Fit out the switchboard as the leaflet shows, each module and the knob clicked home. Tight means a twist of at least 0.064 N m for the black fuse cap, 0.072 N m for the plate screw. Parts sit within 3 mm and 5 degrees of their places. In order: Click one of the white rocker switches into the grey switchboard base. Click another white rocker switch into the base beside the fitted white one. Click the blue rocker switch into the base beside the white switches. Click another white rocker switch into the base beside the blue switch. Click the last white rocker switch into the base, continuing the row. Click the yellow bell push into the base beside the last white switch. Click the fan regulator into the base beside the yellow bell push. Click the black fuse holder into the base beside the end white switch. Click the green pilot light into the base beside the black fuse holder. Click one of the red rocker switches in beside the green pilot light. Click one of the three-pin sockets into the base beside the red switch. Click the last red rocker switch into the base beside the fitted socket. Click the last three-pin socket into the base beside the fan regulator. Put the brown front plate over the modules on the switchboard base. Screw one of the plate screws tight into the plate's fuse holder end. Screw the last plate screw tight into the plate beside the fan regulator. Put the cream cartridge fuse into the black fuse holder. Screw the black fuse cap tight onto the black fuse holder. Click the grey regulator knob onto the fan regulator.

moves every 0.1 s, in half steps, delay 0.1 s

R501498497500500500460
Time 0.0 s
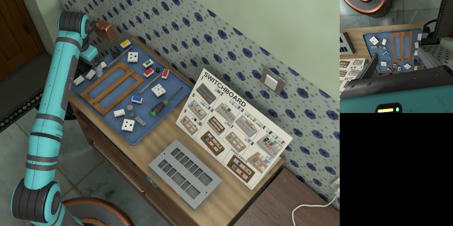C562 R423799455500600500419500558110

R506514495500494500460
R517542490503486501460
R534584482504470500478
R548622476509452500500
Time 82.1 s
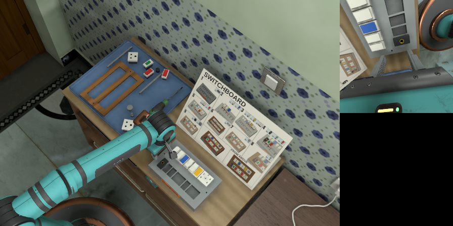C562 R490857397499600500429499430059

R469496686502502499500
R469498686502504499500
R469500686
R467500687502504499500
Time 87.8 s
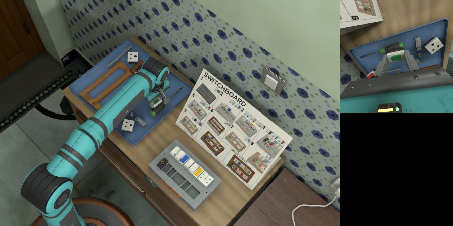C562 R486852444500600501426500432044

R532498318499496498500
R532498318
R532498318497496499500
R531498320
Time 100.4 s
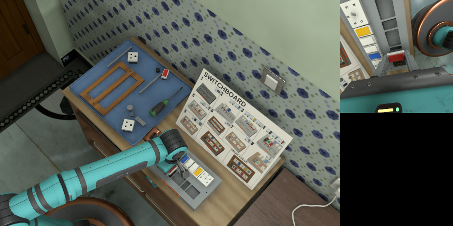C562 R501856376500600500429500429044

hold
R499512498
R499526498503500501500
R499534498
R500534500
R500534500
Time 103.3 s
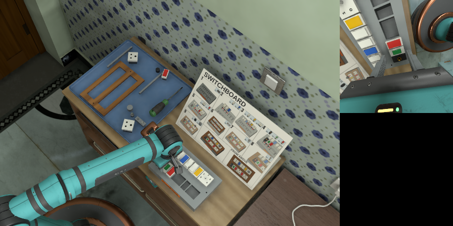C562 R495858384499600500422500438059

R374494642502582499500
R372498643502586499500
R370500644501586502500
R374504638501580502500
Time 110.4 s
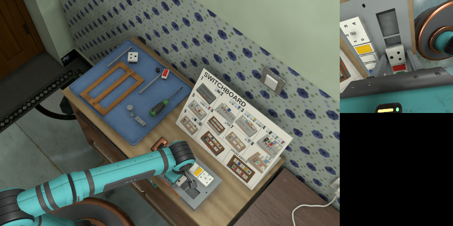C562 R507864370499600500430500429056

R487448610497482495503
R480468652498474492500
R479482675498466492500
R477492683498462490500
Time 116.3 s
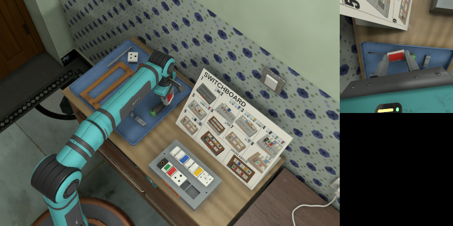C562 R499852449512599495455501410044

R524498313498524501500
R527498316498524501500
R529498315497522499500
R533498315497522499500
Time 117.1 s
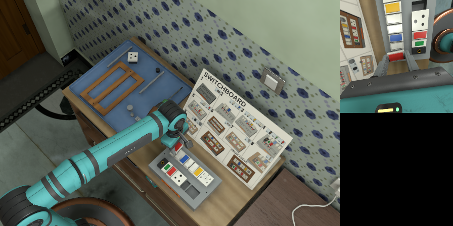C562 R507853394510599492437500423044

R536504344499514498500
R529512376497512499500
R520520409
R512516446
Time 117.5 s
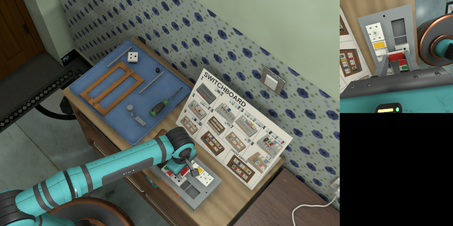C562 R512853372510599492431501427044

hold
hold
hold
hold
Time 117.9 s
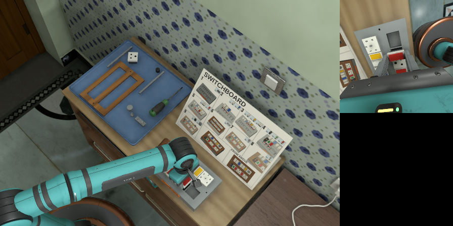C562 R514856363510599490430500429044

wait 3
R496498500
hold
hold
R498514501503500501500
R498526501
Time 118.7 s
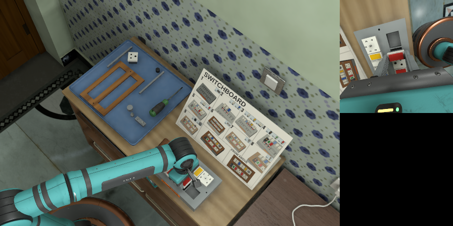C562 R514856363510599490430500429044

R498534501
R497532499
R497532499
R497538499500502500500
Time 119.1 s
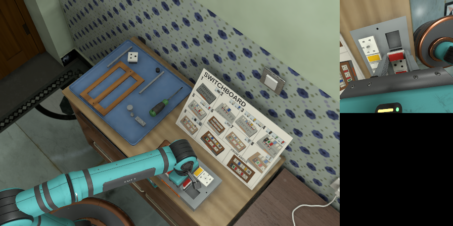C562 R514860363509599491429500429044

R497544499
R497548499
R497540499
R497532499
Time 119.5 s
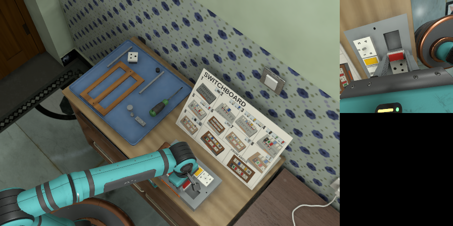C562 R514864363510599491429501430044

R497512499
R497498499
R497494499
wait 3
R497494499501500502512
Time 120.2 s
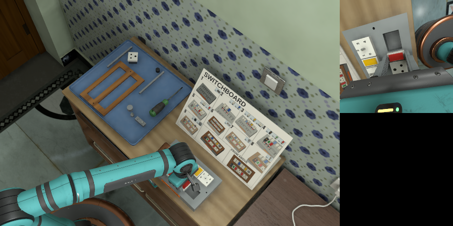C562 R514865363510599491429501430044

hold
hold
hold
R498494501
R494472507
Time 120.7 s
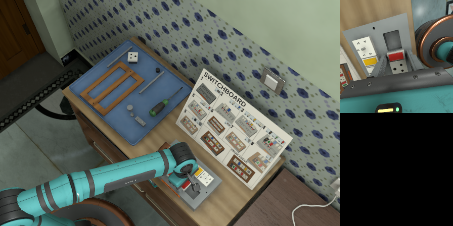C562 R514865363510599491429501430056

R489448523
R473442565
R456452611500500500503
R440470651
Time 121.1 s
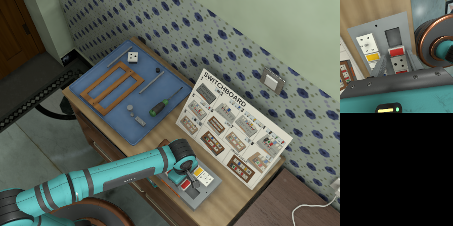C562 R513860366509599491429501430056

R432484672
R429492680
R428498683
R426498684
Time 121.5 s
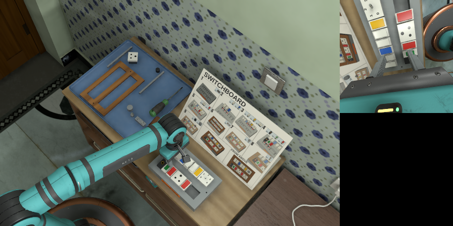C562 R504856389509599490429500430059

R426500684503504501500
R426498684505530497500
R429500680509564496500
R434498667513596494500
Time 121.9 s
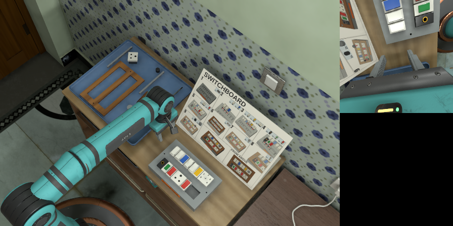C562 R494856416509599490427500432059

R440500651515618493500
R446500635515630493500
R450500625515636493500
R453498617515640493500
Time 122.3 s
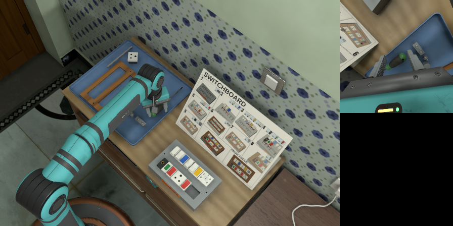C562 R487856438509599491405506470059

R455500611515640493500
R457498606515642493500
R458498605515644493500
R458498605514646496500
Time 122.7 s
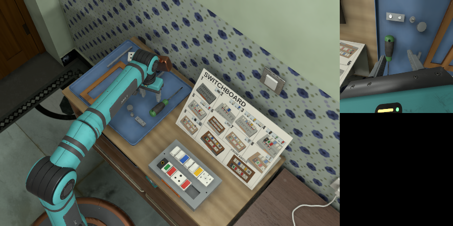C562 R479856458506600493413509548059

R458498605514648496500
R458498605512650497500
R458498605510650498500
R457498606508650498500
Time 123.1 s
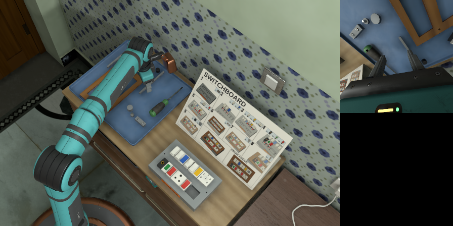C562 R473856474505600496470506595059

R457498608508648498500
R455498611509648500500
R454500616509650500500
R452500621507650501500
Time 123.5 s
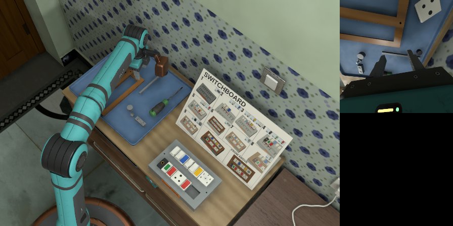C562 R467856490503600497545501589059

R451504626505646502500
R448512630505640502500
R457528608503612503500
R469540576503580503500
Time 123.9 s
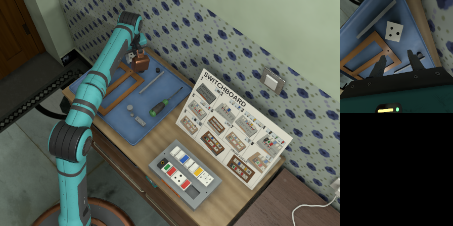C562 R460857509501600499594499533059

R484538541503546503500
hold
hold
hold
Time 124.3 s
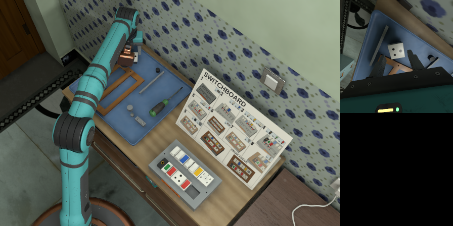C562 R456863519500600500600500499059

hold
R501498497500500500500
R501498497
R503510497
R503524497
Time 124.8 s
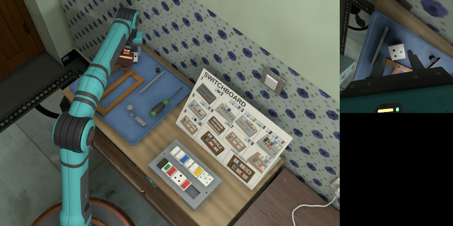C562 R456863519500600500600500498059

R503534497
R503534497
R501526497
R501518497
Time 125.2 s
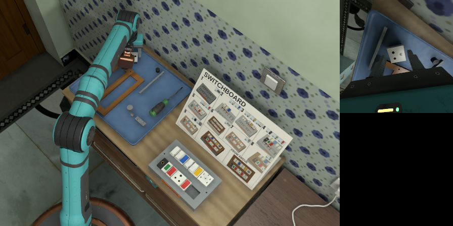C562 R456868519500600500600500498059

hold
R501504497500500500460
R501498497500500500460
R501496497500500500460
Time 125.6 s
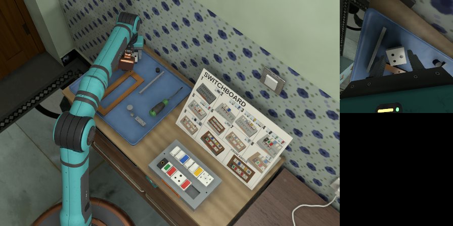C562 R457870519500600500600500498055

R501496497500500500490
R501494497500500500490
R499474498500500500490
R500446496
R508414474500498500500
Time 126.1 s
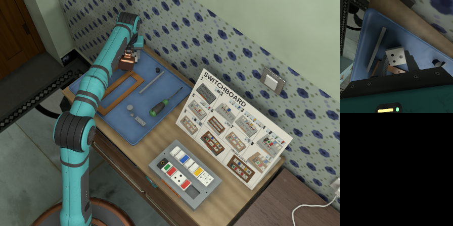C562 R457870519500600500600500498044

R521392446500494500500
R540404405500488500500
R552430370500484500500
R562462343500482500500
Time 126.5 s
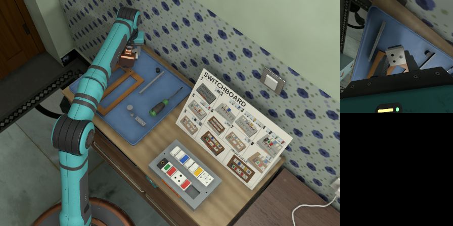C562 R459857514500600500600500500044

R568482332500480500500
R570492327500478500500
R569496325500476500500
R569498325499474498500
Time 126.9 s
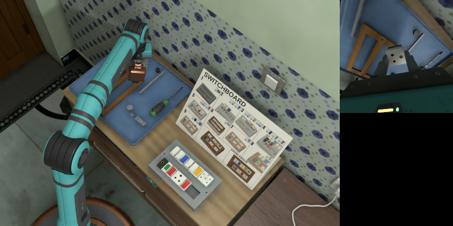C562 R467852493500600500600500509044

R569498325499474498500
R571498324499474498500
R571498324499472498500
R571498324497472499500
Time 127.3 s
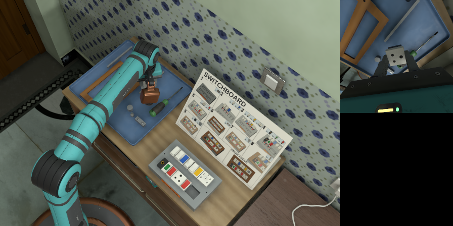C562 R478852464500600501597500523044

R569498325497472499500
R569498325497472499500
R569496325499472498500
R569496325499472498500
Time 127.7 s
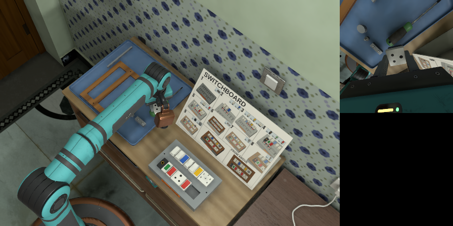C562 R488853439499600500593500537044

R570498327499472498500
R570498327499472498500
R570498327497472499500
R571498324497474499500
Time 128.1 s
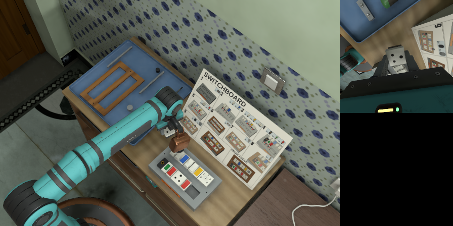C562 R498852413500600501586500550044

R571498324497474499500
R571498324499476498500
R569498325499478498500
R566500333499480498500
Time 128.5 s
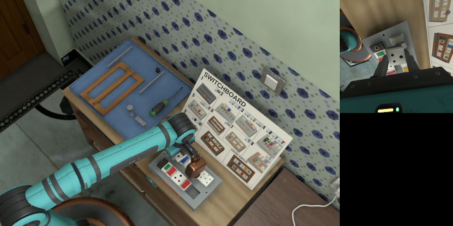C562 R509853387499600501579500562044

R561504346497484499500
R550512375497486499500
R537520408
R521520442
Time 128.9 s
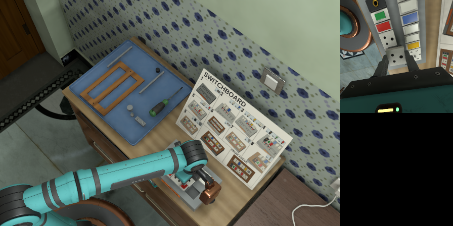C562 R518853364499600501573500569044

hold
hold
hold
R499498498
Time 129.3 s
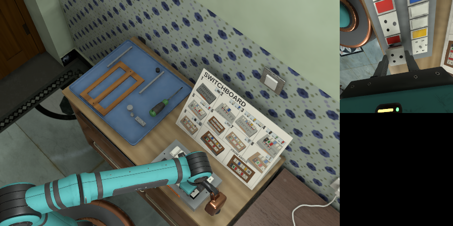C562 R520856357500600500571500570044

hold
hold
R498510501499498498500
R498524501
R498532501501498497500
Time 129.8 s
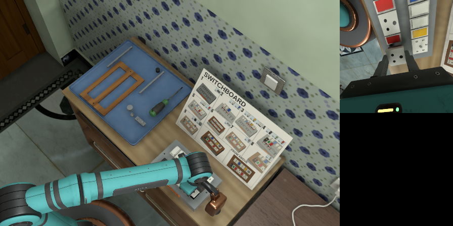C562 R521856356500600500571500571044

R498532501
R497532499
R497534499
R497542499500500500500
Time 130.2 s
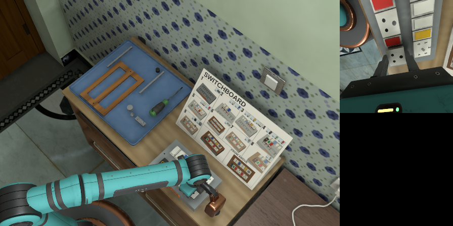C562 R521861357501600500570499571044

R497548499
R498538501
hold
R497512499
R497498499
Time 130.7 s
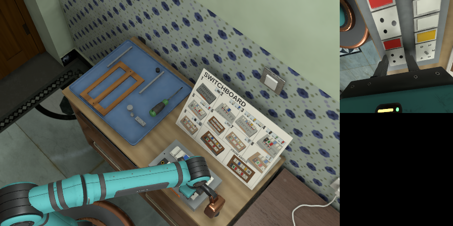C562 R521866357500600500570500571044

R497494499
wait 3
R497494499500500500512
hold
hold
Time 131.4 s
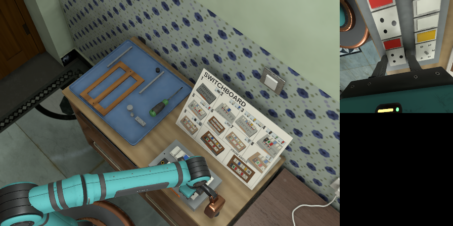C562 R520866357500600500570500571056

hold
R498496501
R495476503
R491452509500498500500
R465442538500488500500
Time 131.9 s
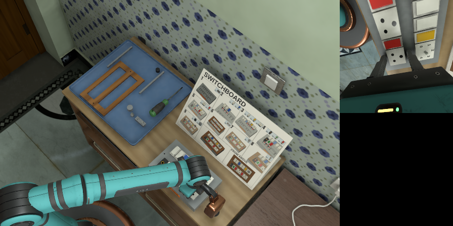C562 R520864357500600500570500571056

R432446573500478500484
R405464608500466500500
R387478627500458500500
R380490635500452500500
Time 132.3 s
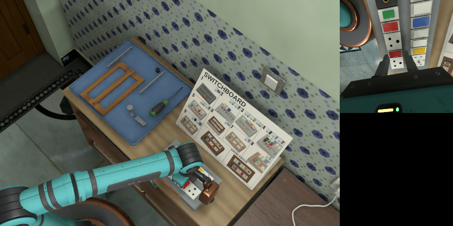C562 R512857367500600500562500578040

R377496639500448500500
R375498639503444501500
R375498639503440501500
R375500639501436502500
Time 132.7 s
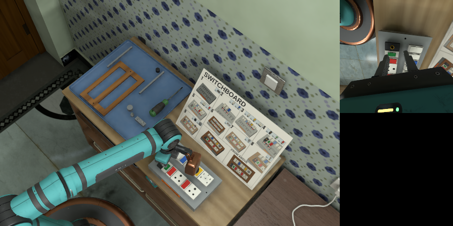C562 R494856388501600499539500592040

R375500639501434502500
R375500639501434502500
R375500639501434502500
R375500639501434502500
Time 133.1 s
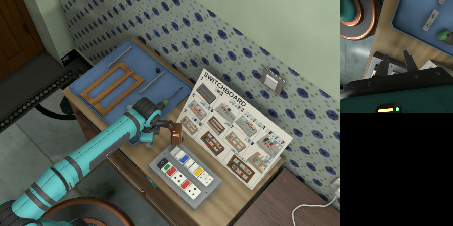C562 R476856409501600499507501600040

R375500639501434502500
R375498639501434502500
R375498639501436502500
R375500639501438502500
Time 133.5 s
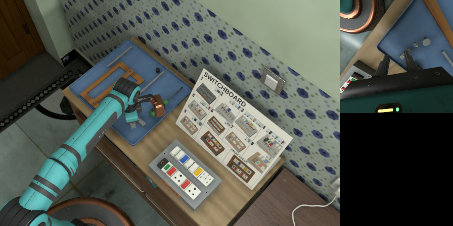C562 R459856430501600499473501596040

R375500639501440502500
R375502639502444504500
R375504639502446504500
R386518630502454504500
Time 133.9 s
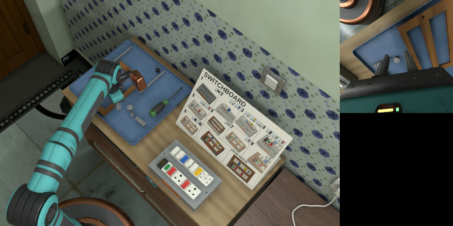C562 R441856451501600499445502584040

R399536615503460501500
R426552583503470501500
R453560550503480501500
R478548523
